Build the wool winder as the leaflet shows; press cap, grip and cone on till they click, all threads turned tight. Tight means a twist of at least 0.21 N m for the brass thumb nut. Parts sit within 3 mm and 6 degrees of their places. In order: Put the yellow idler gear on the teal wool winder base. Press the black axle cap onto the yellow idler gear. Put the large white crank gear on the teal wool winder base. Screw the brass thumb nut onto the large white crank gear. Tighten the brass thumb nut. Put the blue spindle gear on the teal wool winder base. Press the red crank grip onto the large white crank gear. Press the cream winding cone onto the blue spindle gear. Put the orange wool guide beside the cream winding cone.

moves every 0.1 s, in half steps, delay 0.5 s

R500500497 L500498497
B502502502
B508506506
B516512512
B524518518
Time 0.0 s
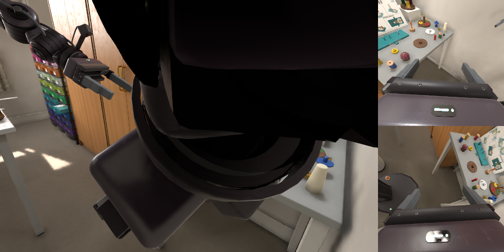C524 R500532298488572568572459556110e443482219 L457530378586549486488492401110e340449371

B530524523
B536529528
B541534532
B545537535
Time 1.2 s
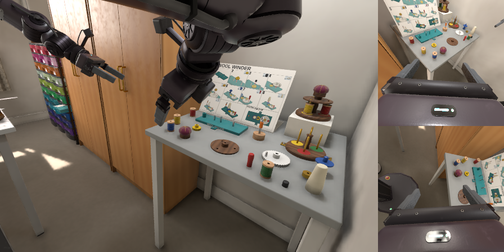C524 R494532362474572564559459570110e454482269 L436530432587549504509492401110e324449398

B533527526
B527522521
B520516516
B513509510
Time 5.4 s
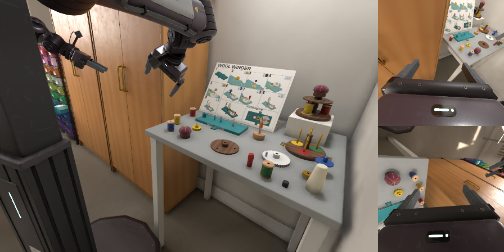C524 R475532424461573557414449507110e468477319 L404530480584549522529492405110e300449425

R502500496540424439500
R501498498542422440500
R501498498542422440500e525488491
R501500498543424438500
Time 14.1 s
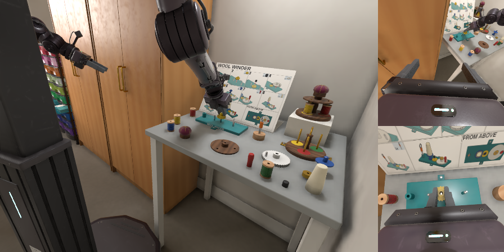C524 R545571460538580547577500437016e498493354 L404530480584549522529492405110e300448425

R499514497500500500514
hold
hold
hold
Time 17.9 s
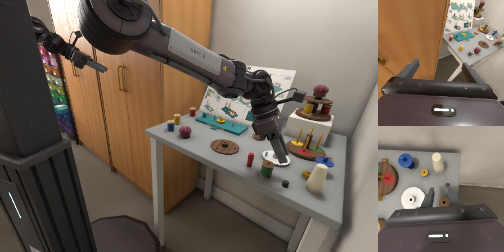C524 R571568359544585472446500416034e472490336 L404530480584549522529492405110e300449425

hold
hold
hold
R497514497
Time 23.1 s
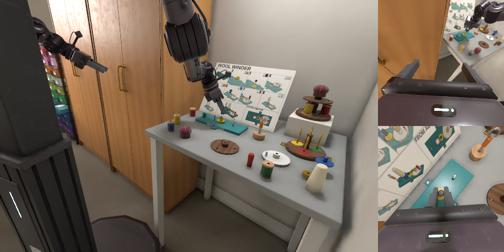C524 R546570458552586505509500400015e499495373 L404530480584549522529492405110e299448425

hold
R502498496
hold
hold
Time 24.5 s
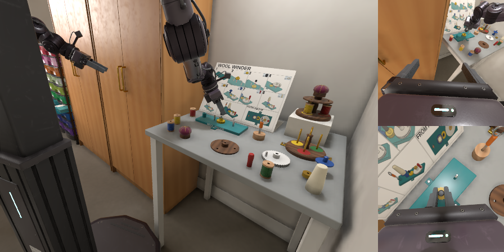C524 R546570458551586505510500400015e499495373 L404530480584549522529492405110e300448425

hold
R499502497
hold
hold
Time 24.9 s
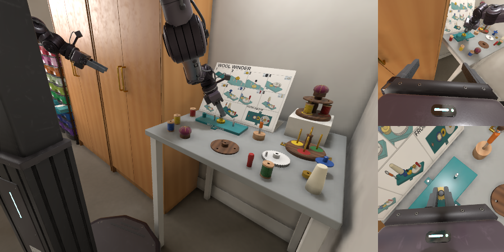C524 R546573458551586505510500400015e498495374 L404530480584549522529492405110e299448425

R502510496
R503518497
R503526497
R505532498
hold
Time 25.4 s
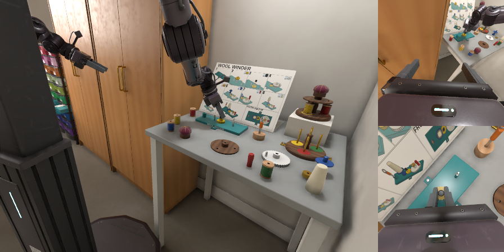C524 R546574458551586505510500400015e498495375 L404530480584549522529492405110e300448425

R506532496
hold
hold
R503520497
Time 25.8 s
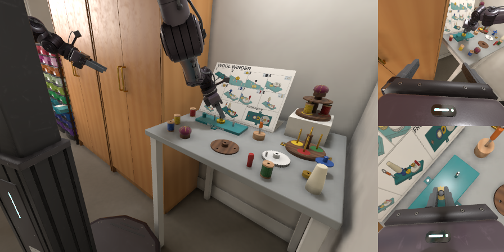C524 R546575458552585506509501400015e498495376 L403530479584549522529492405110e300449425

R502512496
R500504496
R499496497
hold
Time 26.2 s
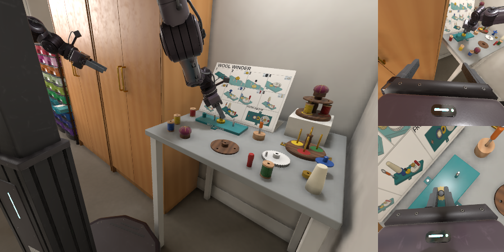C524 R546575458552585506509501400015e498495376 L403530479584549522529492405110e300449425

hold
R499494497500500500513
hold
hold
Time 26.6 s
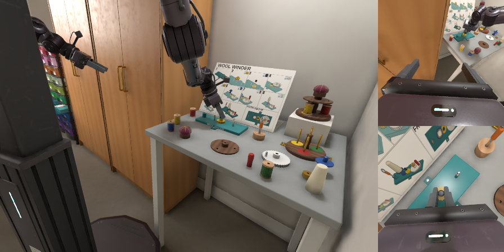C524 R546575458552585505510500400015e498496375 L404530480584549522529492405110e300449425

hold
hold
hold
hold
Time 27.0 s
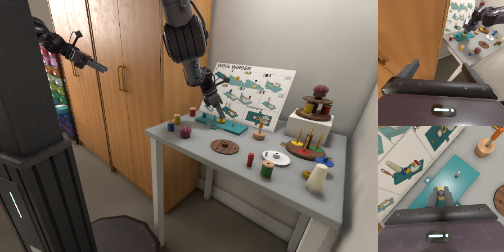C524 R546575458552585505510500400015e498495375 L404530480584549522529492405110e299448425

hold
hold
R497488497
R493474495
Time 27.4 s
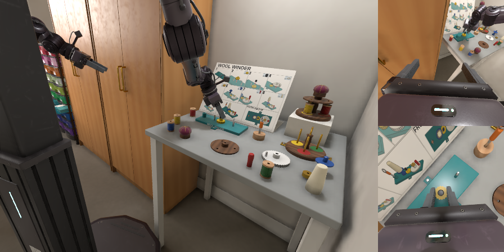C524 R546574458552586505510500400028e499495375 L404530480584549522529492405110e299448425

R496468490500504500500
R503470477500510500508e502500490
R517476453500518500500
R532484427500522500500
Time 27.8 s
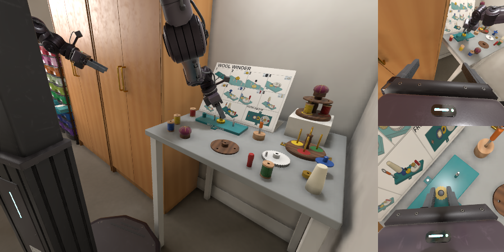C524 R546574458551586505510500400028e499495375 L404530480584549522529492405110e299448425

R545490412500522500500
R548494405500522500500
R549498403500522500500
R549500403501520498500
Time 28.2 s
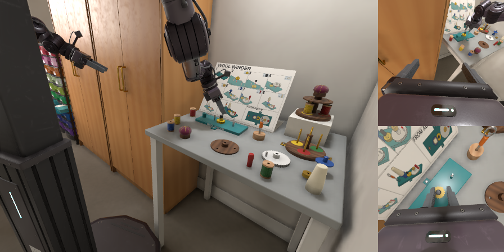C524 R545567455552586502504500400028e500495372 L404530480584549522529492405110e299448425

R548502405499520497500
R547504407498520499500e475498470
R545504406500518500500e469500474
R546504404500516500500e471500475
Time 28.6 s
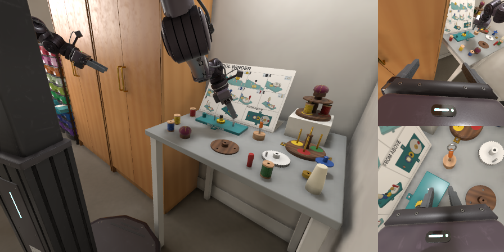C524 R555565435551586493487500401036e500494361 L404530480584549522529492405110e299448425

R548504405500516500500
R546506409500516500500
R539510421500514500500
R534516434500512500500
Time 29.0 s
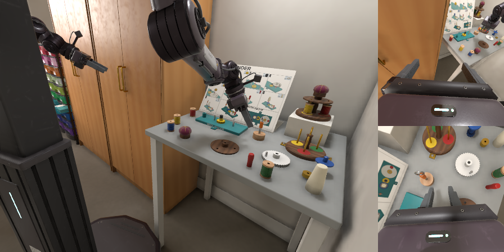C524 R567566412550585485470500404036e493493350 L404530480584549522529492405110e300449425

R524516458500510500500
R513514479500508500500
R504508491
hold
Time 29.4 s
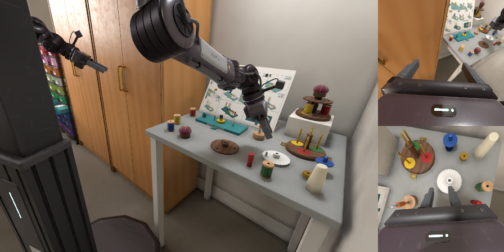C524 R576567394548586480460500408036e489493347 L404530480584549522529492405110e300449425

hold
hold
hold
R498500499
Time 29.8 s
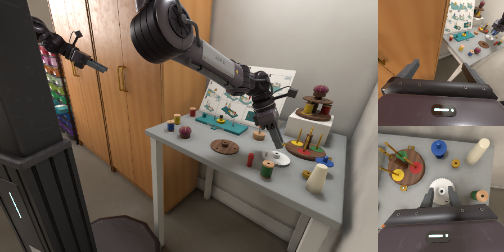C524 R581571386546586476454500411036e488494348 L404530480584549522529492405110e300449425

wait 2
R498514499
R498528499
R503536499500502500500
R506538496e506506526
R507528494
R504516495
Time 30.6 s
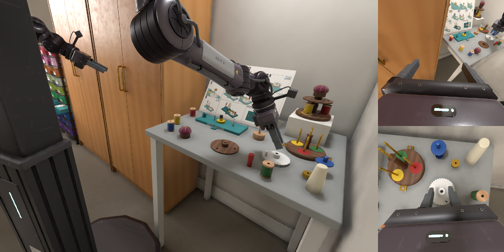C524 R580571386546586476454500411036e489494348 L404530480584549522529492405110e300449425

R501508498
hold
R499498497
R499498497500500500464
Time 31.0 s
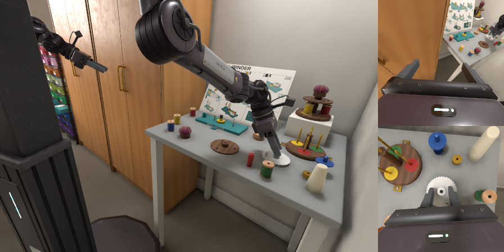C524 R581579386546586476453500411036e490495352 L404530480584549522529492405110e300449425

hold
R501500498
hold
hold
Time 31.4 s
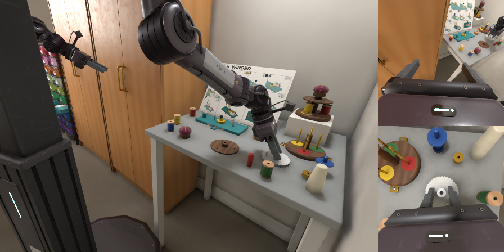C524 R582581386546586476454500411036e490495353 L404530480584549522529492405110e300449425

hold
hold
hold
R499486497
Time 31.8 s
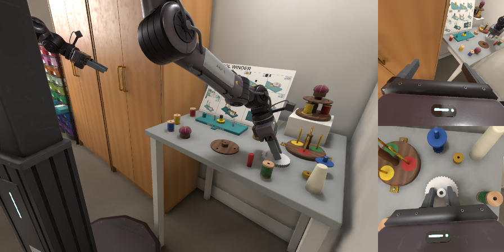C524 R582581386546586476454500411020e490495353 L404530480584549522529492405110e300449425

R499476497
R500480500502492501500
R498486504500484500500
R496488505501480498500
R495490507501478498500
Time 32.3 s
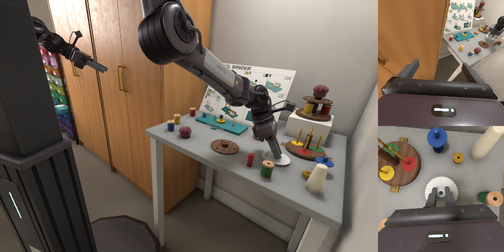C524 R582581386545586476454500411019e490495353 L404530480584549522529492405110e300449425

R493492506500476500500
R492490508500476500500
R489490511500474500500
R486490512500472500500e484494481
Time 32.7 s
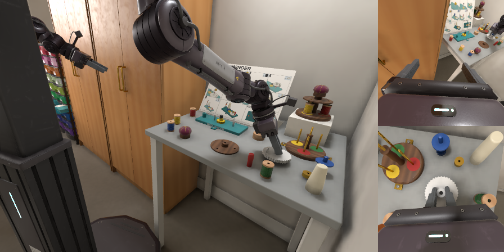C524 R582577386547586480461500408019e489494350 L404530480584549522529492405110e300449425

R485490515501472498500
R482490517501470498500
R482490518501468498500
R480490522501466498500
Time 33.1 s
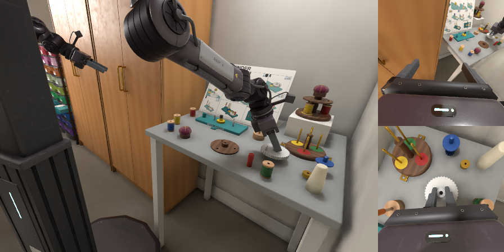C524 R580575388551586489478500402019e487493345 L404530480584549522529492405110e300449425

R477490523500466500500
R479490524500464500500e498490480
R479492526501464498500
R480490528503464499500
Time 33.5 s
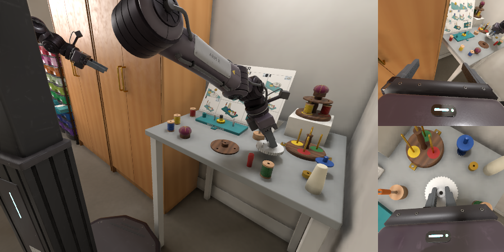C524 R576573393553585502504500400019e484490338 L404530480584549522529492405110e300449425

R480490528503464499500
R482490527501466498500
R481490529501466498500
R484488533503464499500e518490492
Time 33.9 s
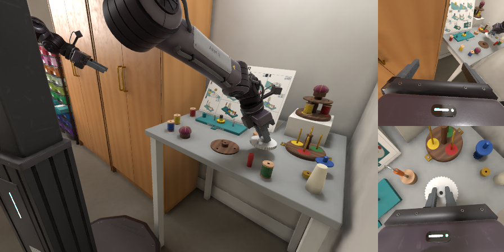C524 R571571399551584516531500405019e484487333 L404530480584549522529492405110e300449425

R483490532503464499500e519490495
R483490530501464498500e526490495
R484490533501464498500
R485490535503464499500
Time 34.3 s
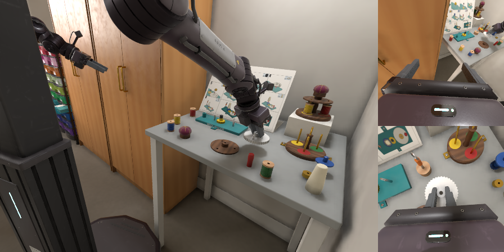C524 R567569404546584529553500415019e486485330 L404530480584549522529492405110e300449425

R486490533502464501500
R486492533500464500500
R487492538500464500500
R486490540502464501500e537496520
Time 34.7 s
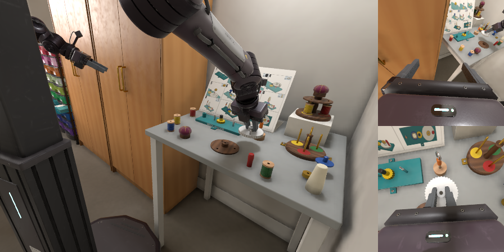C524 R564567412537583541574500433019e491482328 L404530480584549522529492405110e300449425

R488492538500466500500
R488494538500466500500
R490494541500464500500
R491494544497464501500
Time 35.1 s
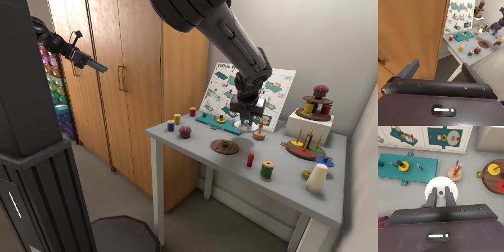C524 R560565421523583551592500460019e502479329 L404530480584549522529492405110e300449425

R492494546497464501500
R494496547496464498500
R494498545496464498500
R496500542496464500500
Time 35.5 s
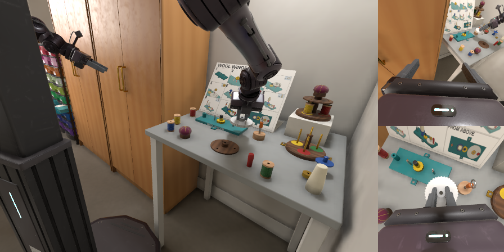C524 R558564429510583555598500482019e508479334 L404530480584549522529492405110e300449425

R495502537496466498500
R496504531498466499500e536486565
R496504520498470499500e535480558
R497504512498476499500e526482547
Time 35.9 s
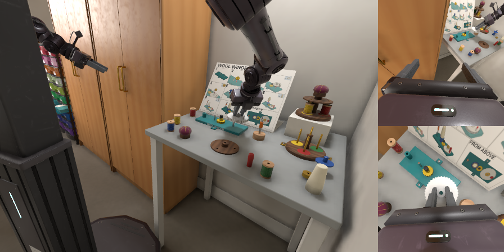C524 R557564441493584553599500514019e522477348 L404530480584549522529492405110e300449425

R496506505500484500500e517488533
R498502499500490500500
hold
hold
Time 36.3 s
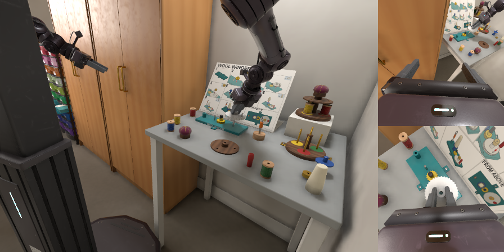C524 R556565448481585549593500536019e528475358 L404530480584549522529492405110e300448425

hold
hold
R498500499
hold
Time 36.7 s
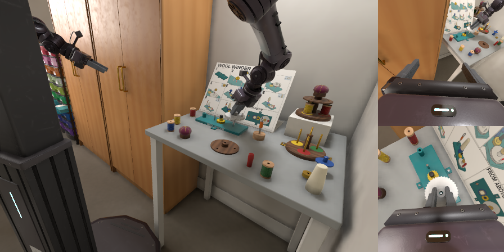C524 R556566449476586545588500547019e533472366 L404530480584549522529492405110e300448425

hold
hold
hold
hold
hold
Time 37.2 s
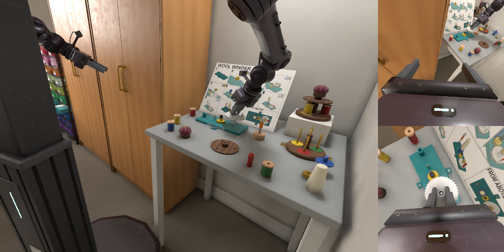C524 R556567449476586545588500547019e533472366 L404530480584549522529492405110e300448425

R497496497
hold
hold
R498498499
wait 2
R499500497
R499504497e507494505
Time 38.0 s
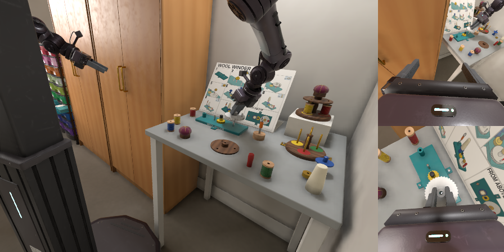C524 R556566449476586545588500547019e533472365 L404530480584549522529492405110e300448425

R499508497e508492508
R499508497e502496510
R498508499e502498510
R498508499e502500510
R499504497
hold
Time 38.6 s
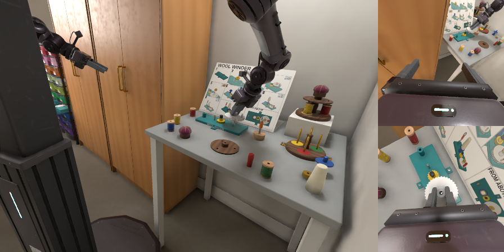C524 R556567449476586545588500547019e533471366 L404530480584549522529492405110e300448425

hold
hold
R498506499
R498518499
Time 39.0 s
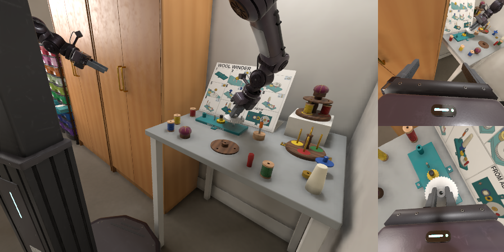C524 R556570449476586545588501547019e534471367 L404530480584549522529492405110e299448425

R498526499e499502523
R496530498e502498527
R498524499e499502523
R498516499501500498512e498504516
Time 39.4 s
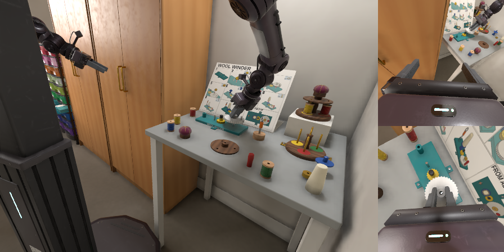C524 R556571449476586545588500547019e534471368 L404530480584549522529492405110e299448425

R498506499e500502511
hold
hold
hold
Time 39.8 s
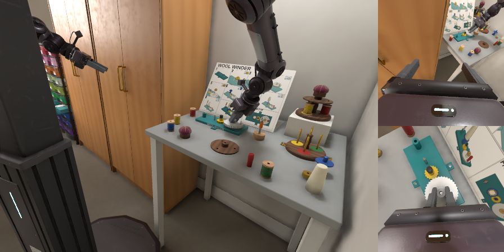C524 R556576449476586545588500547019e533471372 L404530480584549522529492405110e300448425

R498500499500500500500
hold
hold
R500486496
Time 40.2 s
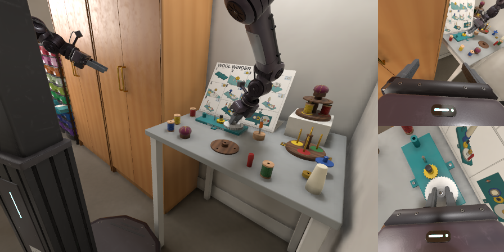C524 R556578449476586546588500547031e533471374 L404530480584549522529492405110e300448425

R502474490e518478477
R507464479496502498500e525464465
R506462466493506497513e525458456
R507472440490512494500
R507488414485514494500
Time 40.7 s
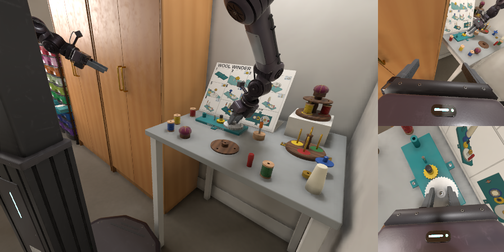C524 R556578449476586545588500547031e533471374 L404530480584549522529492405110e300448425

R509498400485514494500
R512504397485514494500
R519506397485514494500
R525504398487512495500
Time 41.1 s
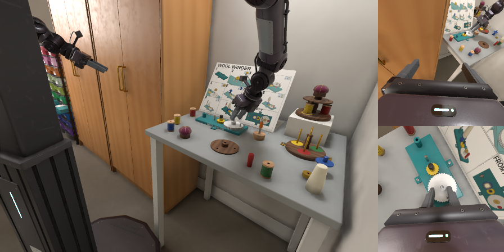C524 R558570441481589542591500542031e539462362 L404530480584549522529492405110e300448425

R530500400488510497500
R536498402488510497500
R544496404488510497500
R550496406486510497500
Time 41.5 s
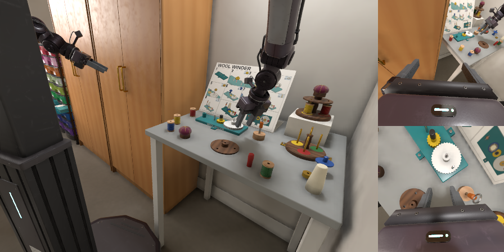C524 R560571422488593534594500533044e541454353 L404530480584549522529492405110e300448425

R555498410486508497500
R560500412484508496500
R565500416483510495500
R564502423482510497500
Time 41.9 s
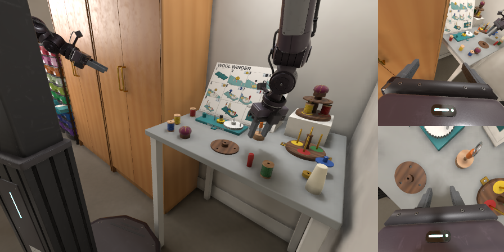C524 R569571397494597524597500524044e543442347 L404530480584549522529492405110e300449425

R557506430484510498500
R545510443486508498500
R529512462488506497500
R511510483492506499500
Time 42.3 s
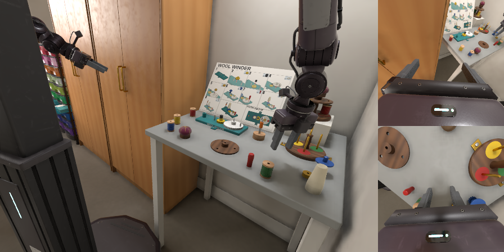C524 R581571380497599515598500518044e544440347 L404530480584549522529492405110e300449425

R503504493
R499500497498500499500
hold
hold
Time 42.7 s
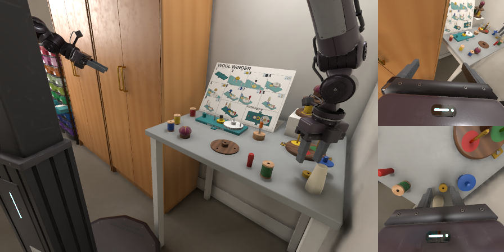C524 R594573365500600503599500511044e542450350 L405530480584549522529492405110e300449425

hold
hold
hold
hold
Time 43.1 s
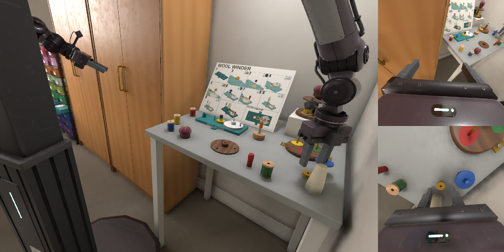C524 R594574364499600500600500510044e542452352 L404530480584549522529492405110e300449425

hold
R496496500
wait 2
R498498499
hold
R498500499
R497512497
